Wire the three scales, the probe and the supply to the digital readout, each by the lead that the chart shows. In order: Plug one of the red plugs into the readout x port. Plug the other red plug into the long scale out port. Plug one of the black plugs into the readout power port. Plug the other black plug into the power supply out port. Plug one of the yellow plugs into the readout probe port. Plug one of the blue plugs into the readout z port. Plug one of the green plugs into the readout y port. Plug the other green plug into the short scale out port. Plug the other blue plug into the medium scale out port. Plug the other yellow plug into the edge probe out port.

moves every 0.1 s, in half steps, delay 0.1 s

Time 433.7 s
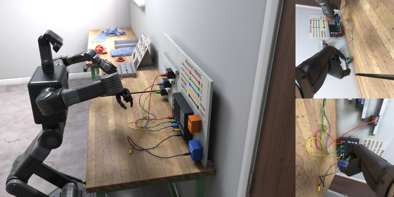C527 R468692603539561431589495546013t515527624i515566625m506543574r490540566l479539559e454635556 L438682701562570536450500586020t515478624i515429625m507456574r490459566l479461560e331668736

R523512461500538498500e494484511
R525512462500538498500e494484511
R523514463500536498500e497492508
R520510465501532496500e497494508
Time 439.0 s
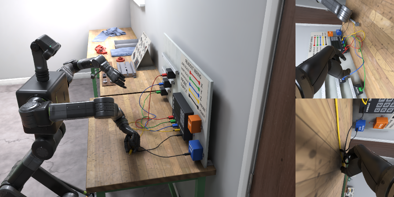C527 R473728546488561422597491478012t511527624i515566625m506543574r490540566l479539559e448653526 L457682657567570523468500595020t515478624i515429625m507456574r490459566l479461560e359668713

Rt504505500i500495500
Rt504505500i501495500
Ri501494500
Rt504505500i501493499
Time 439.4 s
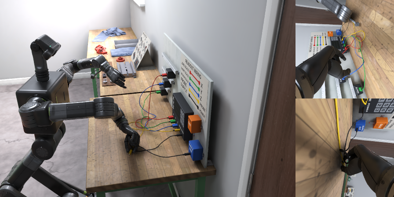C527 R473728546488561422597491478007t511531624i515563626m506543574r490540566l479539559e448653526 L457682658567570523468500595020t515478624i515429625m507456574r490459566l479461560e359668713

Ri501492499
Rt503505500i501491499
Rt503501500
R498504496502500502500t503505499i501492498r500500499
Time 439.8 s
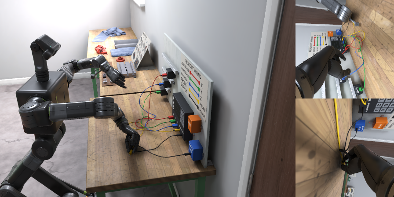C527 R473728546488561422597491478002t512534624i515560627m506543574r490540566l479539559e448653526 L457682658567570523468500595020t515478624i515429625m507456574r490459566l479461560e359668713

Rt504512497i503485495m500500498r500500497l500500498
Rt505519494i504479492m500500497
Rt504519493i504478491m500500497r500500497l501500497
Rm500500497r500500497
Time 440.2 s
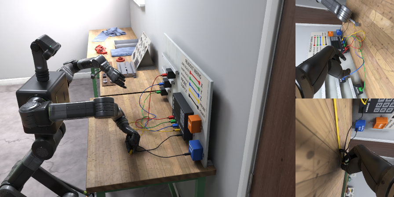C527 R473727546488561422597491478000t513536624i516558627m506543573r490540564l479539558e448653526 L457682657567570523468500595020t515478624i515429625m507456574r490459566l479461560e359668713

Rt503518494m500500497l501501497
Rm500500497r500500497
hold
Rm500500497r500500497l500500498
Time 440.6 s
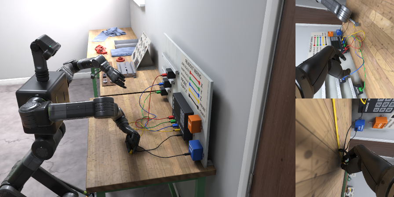C527 R473727546488561422597490478000t513537624i517558627m506543569r491540561l479540555e448652526 L457682657567570523468500595020t515478624i515429625m507456574r490459566l479461560e359668713

R496506498t504521492i503475489m500500497l500500498
R494502490t504524490i503472487m500500497r499501497l500500498
R491492478t505524490m500500497l500501498
R485480462500496502500i505472487m500501498
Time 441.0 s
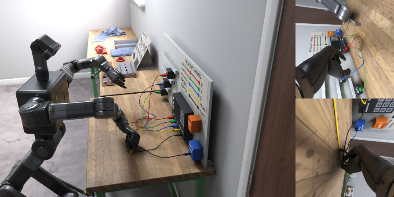C527 R473727546488561422597491478000t513537624i516558627m507543565r490540558l479540553e448652525 L457682658567570523468500595020t515478624i515429625m507456574r490459566l479461560e359668713

R479470451500492502500t505521492i504475489m500501498r500501499l500501499
R467462441500482502500t504514495i502482493m500501499l500501499
R458458437502474504500t503512497i502485495m500501499r500502499
R463456445500468504500t503512496e480438434
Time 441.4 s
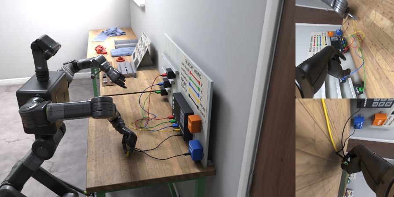C527 R469722537493561421599492485000t513536624i516558626m507545563r490541556l478541551e447646515 L457682657567570523468500595020t515478624i515429625m507456574r490459566l479461560e359668713

R477454459500468502500e477436451
R491454472500466502500e475444453
R497452480500466502500e471446451
R502452482500466500500e467448453
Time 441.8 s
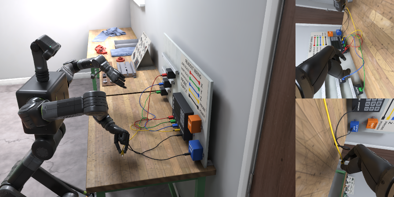C527 R465713528510562422599494508001t513535625i516557626m507545562r490543556l478542551e443634503 L457682657567570523468500595020t515478624i515429625m507456574r490459566l479461560e359668713

R504454482500466500500e461448449
R506452482500466500500e456452441
R506454482500468500500e452468429
R506458486500470500500e454488421
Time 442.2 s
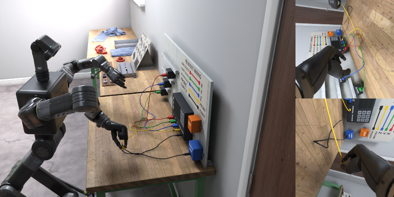C527 R466704525529562427594494532001t513535625i516557626m507545562r490543556l478542551e435623492 L457682658567570523468500595020t515478624i515429625m507456574r490459566l479461560e359668713

R504464486500474500500e454502417
R504470488500478500500e458506431
R504478490500484500500e467508449
hold
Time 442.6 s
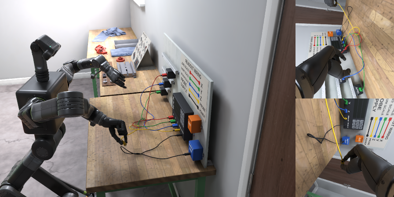C527 R467696523542562433587494549001t514535625i516557626m507545562r490543556l478542551e426622477 L457682657567570523468500595020t515478624i515429625m507456574r490459566l479461560e359668713

R502494498
hold
R502500498502498500500
R500500498
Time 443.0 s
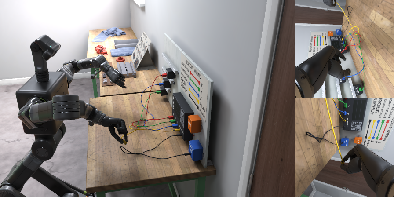C527 R468694522544562435585494553001t514535625i516557626m507545562r490543556l478542551e424623473 L457682657567570523468500595020t515478624i515429625m507456574r490459566l479461560e359668713

R500500496500500500500
hold
R502500498500498500500
R510496502500490500500e492516482
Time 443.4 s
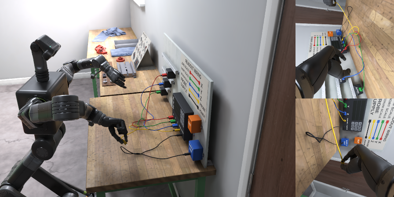C527 R468694522545562435585494553001t514535625i516557626m507545562r490543556l478542551e423623473 L457682657567570523468500595020t515478624i515429625m507456574r490459566l479461560e359668713

R520492501500482502500e479526463
R532490501500474502500e469534451
R538488503500468502500t502515495i503483494e461536443
R542486505498464502500t502517495i503481493e459536445
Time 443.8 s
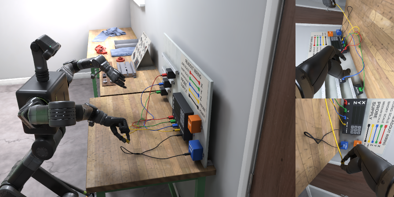C527 R472693523551562440578495562001t514535625i516557626m507545562r490543556l478542551e420627467 L457682657567570523468500595020t515478624i515429625m507456574r490459566l479461560e359668713

R544486503498462502500t503519493i504479491e457532451
R544486503498462502500t503522492i504477490e461520463
R544484505500462500500t504524491i505475489e465518469
R544484505500462500500t504527489i505473487e473522477
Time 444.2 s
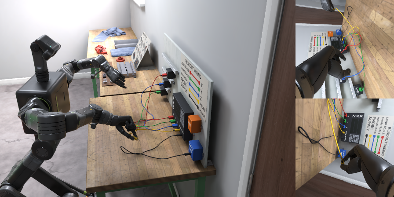C527 R481691525564562454560498580001t513535625i516556626m507545562r490543556l478542551e412633457 L457682657567570523468500595020t515478624i515429625m507456574r490459566l479461560e359668713

R544486505498462502500
R546486503498462502500i505473488
R550488503498462500500e494488500
R558490503500462500500e506490508
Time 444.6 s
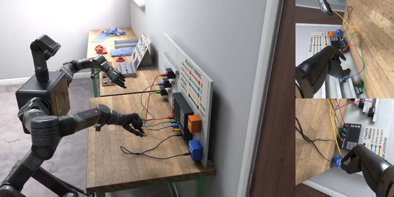C527 R490688527573562471537499593000t513535625i516556626m507545562r490543556l478542551e408634454 L457682657567570523468500595020t515478624i515429625m507456574r490459566l479461560e359668713

R560490504500464500500t504523491i504476489e519476522
R548492503500474500500t504521493i504478491e519458530
R534492499500484498500t504513496i502486495e517456532
R528494505500490498500e516496514
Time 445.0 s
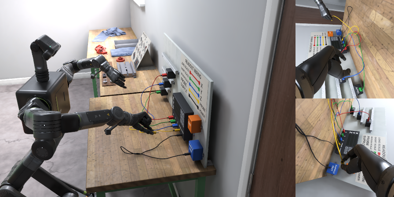C527 R502686528578562489515500599000t513535625i517556626m507545562r490543556l478542551e410629458 L457682657567570523468500595020t515478624i515429625m507456574r490459566l479461560e359668713

R526496507500490498500t503514496e518568486
R522500497500490500500e509602470
R520500485500488500500t502516495i502485494e501580476
R520496490500488500500t502514496i502486495e508540496
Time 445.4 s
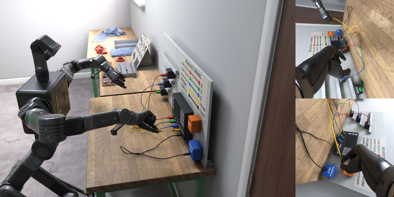C527 R507685529579562494508500600001t514535625i516557627m507545562r490543556l478542551e413638457 L457682658567570523468500595020t515478624i515429625m507456574r490459566l479461560e359668713

R540492499500484498500e526540509
R564496502500476498500e545562525
R580496504500472498500
R582498504500476498500t502515495i502484494
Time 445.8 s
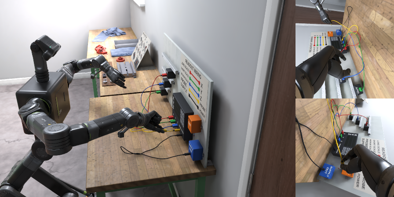C527 R515684529579561503496500600001t514535625i516557626m507545562r490543556l478542551e418648458 L457682657567570523468500595020t515478624i515429625m507456574r490459566l479461560e359668713

R574498506500482498500t502514496i502485495
R558498505500490498500
R546498505
R532498503
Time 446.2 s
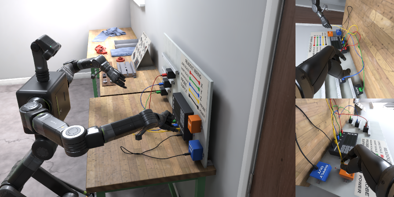C527 R530685530578561514483499598001t514535625i516557627m507545562r490543556l478542551e429656469 L457682657567570523468500595020t515478624i515429625m507456574r490459566l479461560e359668713

R520500501500500498500
R508498500
R502498498
hold
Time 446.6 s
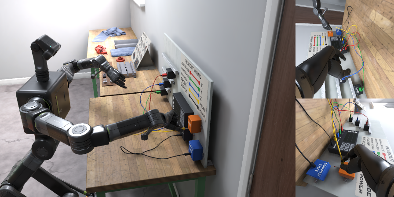C527 R535685531578561514482500598001t514535625i516557627m507545562r490543556l478542551e433658473 L457682657567570523468500595020t515478624i515429625m507456574r490459566l479461560e359668713

hold
R504496502
R508494504
R510494506
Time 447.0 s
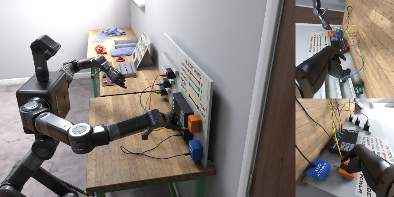C527 R536685532578560514482500598001t514535625i516557627m507545562r490543556l478542551e433658474 L457682657567570523468500595020t515478624i515429625m507456574r490459566l479461560e359668713

R510496502
R508498500
R506498500t501514496
hold
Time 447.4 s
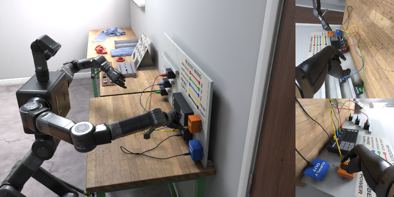C527 R538685533578560514482500598001t514535625i516557627m507545562r490543556l478542551e435658476 L457682657567570523468500595020t515478624i515429625m507456574r490459566l479461560e359668713

hold
hold
R502498498
R504498498
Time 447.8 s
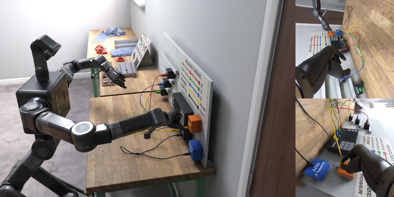C527 R538684533578560514482500598001t514535625i516557627m507545562r490543556l478542551e435658477 L457682657567570523468500595020t515478624i515429625m507456574r490459566l479461560e359668713

R506498500t501515495i503483494
R508500500t501517494i504481493
Rt501520492i504479491
Rt501521492i503476490
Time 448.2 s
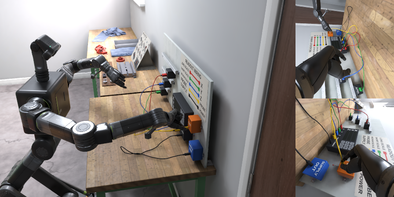C527 R540684532579560514483500598000t514536625i519557627m507545562r490543556l478542551e436658478 L457682657567570523468500595020t515478624i515429625m507456574r490459566l479461560e359668713

Rt502523491i501474488
Rt503526489i503472487
Rt504526489
R498500500e496492496
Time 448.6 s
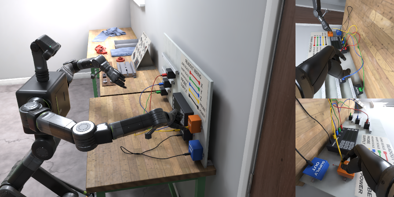C527 R540684532579560514483500598000t513536624i517557627m507545562r490543556l478542551e436658478 L457682657567570523468500595020t515478624i515429625m507456574r490459566l479461560e359668713

R490500498
R484500498t504522491i503476489
R480500497498498500500t505519493i503478491
R480498497t505522492i503475489
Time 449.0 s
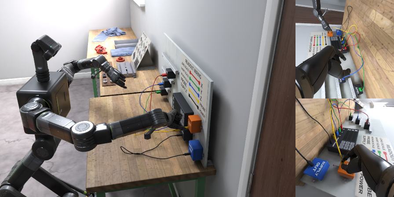C527 R538685532579560514483500598000t512536624i517557627m507545562r490543556l478542551e435657476 L457682657567570523468500595020t515478624i515429625m507456574r490459566l479461560e359668713

R484496498t505520493i504478491
R490498498t504513496i502485495
hold
hold
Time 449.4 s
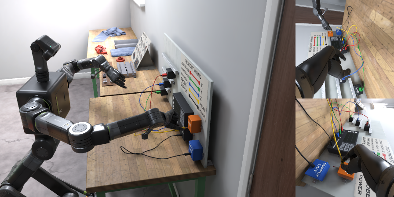C527 R536685532579560514482501598001t513536624i516557627m507545562r490543556l478542551e433656474 L457682657567570523468500595020t515478624i515429625m507456574r490459566l479461560e359668713

hold
R498498498
hold
hold
R500498500
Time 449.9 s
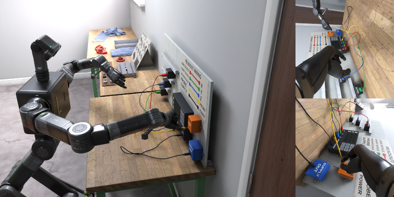C527 R536685532579560514482501598001t514535625i516557627m507545562r490543556l478542551e433657474 L457682657567570523468500595020t515478624i515429625m507456574r490459566l479461560e359668713

R508498504502498498500
R518496508
R518498506
R512498504
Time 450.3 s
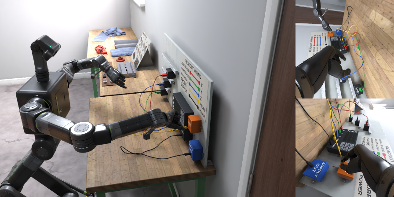C527 R538684533579559515481500598001t514535625i516557627m507545562r490543556l478542551e434657476 L457682657567570523468500595020t515478624i515429625m507456574r490459566l479461560e359668713

R508498500
R508496500t499515495i503482493
R508498500t499518494i504479492
Rt499520493i504477491
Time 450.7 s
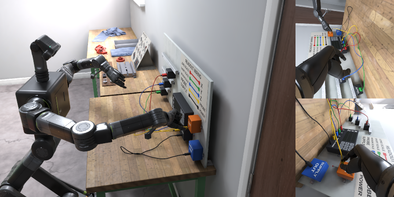C527 R539684534579560515481500598001t516535625i516557627m507545562r490543556l478542551e436657478 L456682657567570523468500595020t515478624i515429625m507456574r490459566l479461560e359668713

Rt500523491i504475489
Rt500525490i501473487
Rt501526490i503472487
hold
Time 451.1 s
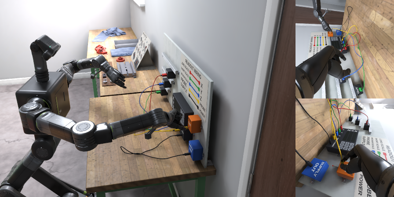C527 R539684533579560515481500598000t515535625i517556627m507545562r490543556l478542551e436657478 L457682657567570523468500595020t515478624i515429625m507456574r490459566l479461560e359668713

R500500500t501526489i504473487
R494500496
R494498492
R498496488t502523491i504476489
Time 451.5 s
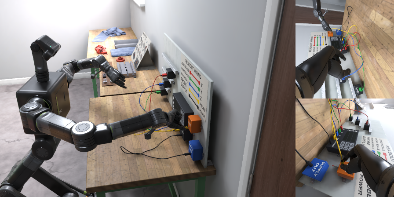C527 R539685533579559515481500598000t514535625i517556626m507545562r490543556l478542551e435658477 L457682657567570523468500595020t515478624i515429625m507456574r490459566l479461560e359668713

R502494490t501516495i502483494
R506496494t502513496i502486495
R508496498t503514495i502484494
R508498498t503517495i503482493
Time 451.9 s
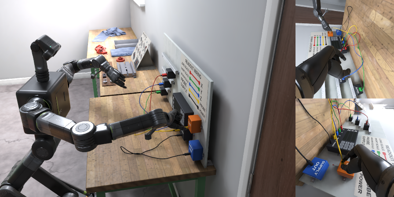C527 R539684532579560515481500598001t512535625i516557627m507545562r490543556l478542551e435658477 L457682657567570523468500595020t515478624i515429625m507456574r490459566l479461560e359668713

R506498498t504520493i504479491
Rt504523492i504478491
R504498496t505525490i505476489
Rt505527489i505474488
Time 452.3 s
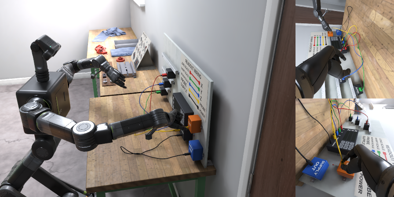C527 R540684532579560516481500598000t513535625i516556626m507545562r490543556l478542551e436658478 L457682657567570523468500595020t515478624i515429625m507456574r490459566l479461560e359668713

hold
R502498496
R496498496
R492498494
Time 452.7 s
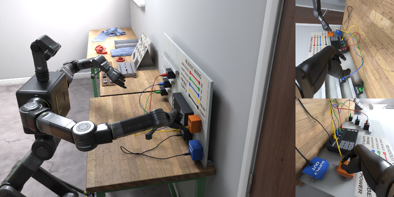C527 R540684532579560516481500598000t512535625i516556626m507545562r490543556l478542551e436658478 L457682657567570523468500595020t515478624i515429625m507456574r490459566l479461560e359668713

R490496498
R490492502
R496490502
R502492502
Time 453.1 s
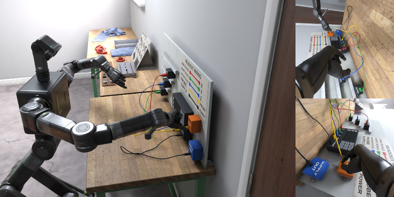C527 R539684532579560515481500598000t512535625i516556626m507545562r490543556l478542551e435658477 L457682657567570523468500595020t515478624i515429625m507456574r490459566l479461560e359668713

R504494502
R506496502t505524491i504476490
Rt505527489i505474488
hold
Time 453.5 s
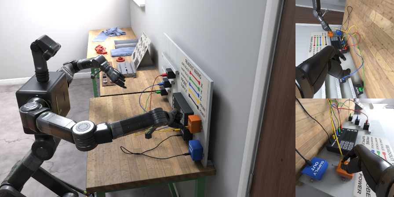C527 R539683533579560515481500598000t514535625i517556626m507545562r490543556l478542551e436657478 L457682657567570523468500595020t515478624i515429625m507456574r490459566l479461560e359668713

hold
R496498498
R490500496
R490506496e496498490
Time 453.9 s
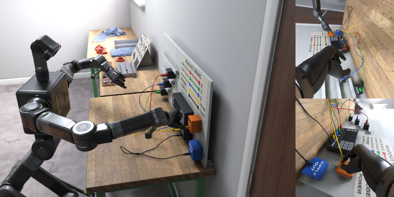C527 R539684533579559515481500598000t513535625i516556626m507545562r490543556l478542551e436658478 L457682657567570523468500595020t515478624i515429625m507456574r490459566l479461560e359668713

R492510496e496500494
R498506498
R502502500
R504500502t506523491i504477490
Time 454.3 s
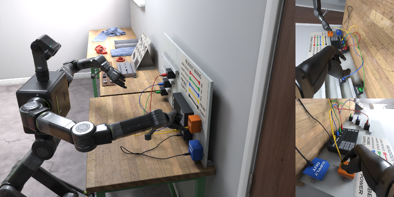C527 R539685532579559515481500598000t512535625i516556626m507545562r490543556l478542551e435658477 L457682657567570523468500595020t515478624i515429625m507456574r490459566l479461560e359668713

R506500500t506521493i504480492
R506502500t505523491i504477490
Rt504526490i504475489
Rt504527489i505474488
